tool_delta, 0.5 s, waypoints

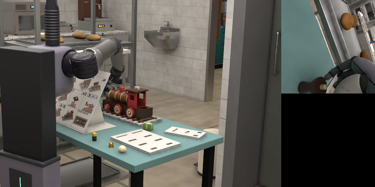R -169 562 2394, 16 97 20, -79 1 61, 24, tips 13 14 104, 13 65 105, 5 36 62, -9 34 55. Base. Camera 615, 1 22 97, 100 -2 0

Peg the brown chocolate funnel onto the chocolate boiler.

R501500504499500500494t500504500i500495500m500500501r500500501 B500500500
